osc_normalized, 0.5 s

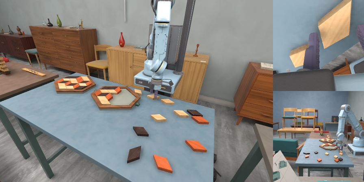R 344 135 33, 0 0 -100, -70 -71 0, 52. Base. Camera 1046 361 469, -78 -40 -49, -47 88 2

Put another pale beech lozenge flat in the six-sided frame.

[-0.003, 0.002, -0.032, 0.004, 0.006, 0.007, 0.68, 0.000, 0.000, 0.000]
